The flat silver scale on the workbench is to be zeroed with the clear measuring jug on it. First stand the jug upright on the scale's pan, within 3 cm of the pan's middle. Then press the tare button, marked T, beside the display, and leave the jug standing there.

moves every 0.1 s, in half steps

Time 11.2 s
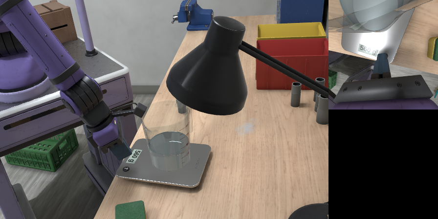C531 R459646436534594506518500402000e392509449

hold
hold
hold
R501502503
R505508503
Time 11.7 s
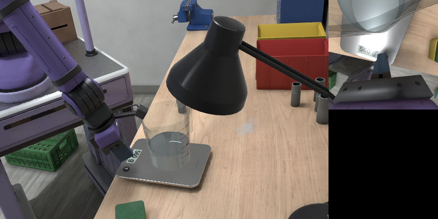C531 R460647436534594506518499402000e393509449

R511518502
R512524500
R510524499
R504518500501500498500
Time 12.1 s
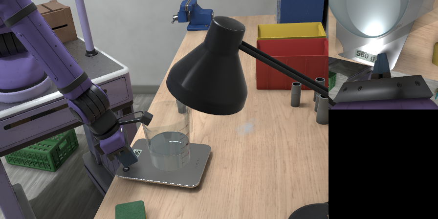C531 R462651436534594506518500402000e396513447

R502514501
R499508502500500500500
R501504503
hold
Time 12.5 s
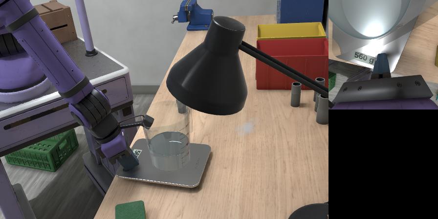C531 R462654436534594506518500402000e396515446

hold
R496492502
R490478501500500500540
R482452498500500500540
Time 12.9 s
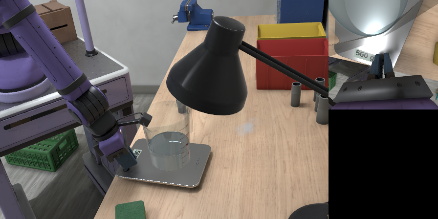C531 R461651436534594506518500402019e395513446

R476428497500500500540
R469414497500500500540e450438544
R467408496500500500540
R469410497500500500525
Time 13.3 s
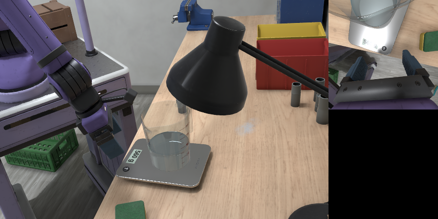C531 R455632435534594506518500402094e384501455

R472420497
R479444499
R487464499
R495484501
